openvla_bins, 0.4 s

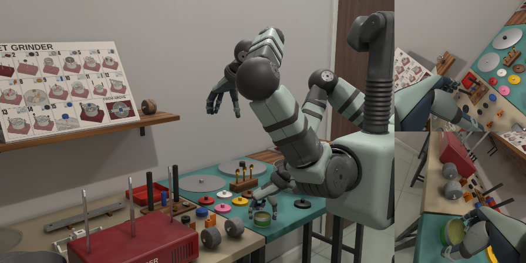R 207 271 1210, 2 97 23, -99 0 11, 41, tips 13 2 104, 12 75 105, 5 37 62, -8 34 55. L 85 -56 1129, 2 97 23, 64 16 -75, 81, tips 13 10 103, 18 -89 104, 3 -89 105, -11 -90 102. Base. Camera 573, -2 -97 -23

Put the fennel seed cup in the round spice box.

128 128 128 128 128 128 59 128 132 128 129 124 128 128 128 128 128 128 128 128 128 128 128 128 128 255 128 128 128 128 128 128 128 128 128 128 128 128 128 128 128
